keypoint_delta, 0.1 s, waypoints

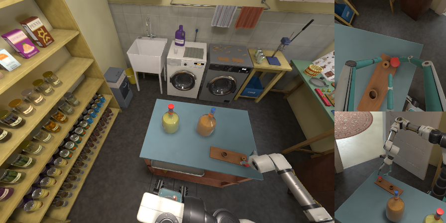R 601 967 241, 35 90 27, -31 39 -87, 60, tips 0 -37 200, 31 18 199, -31 18 199. Base. Camera 1066, -1 81 58, 100 1 0

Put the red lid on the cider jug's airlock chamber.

R508514496497507489497500497t500501499i500500500m500500500 B500501500
